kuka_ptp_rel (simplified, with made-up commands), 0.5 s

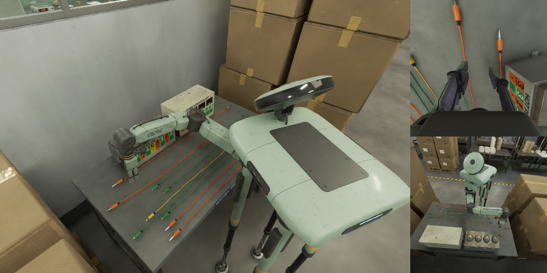R joints -33 106 -83 78 99 -97 6, 406 575 108, 8 8 -99, 95 29 10, 44. Torso joints 581. Base. Camera -331 499 952, 69 -28 -67, -36 -93 3

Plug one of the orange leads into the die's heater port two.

PTP_REL {A1 -4.09, A2 -3.96, A3 -2.79, A4 -12.37, A5 -6.13, A6 2.80, A7 -18.50}
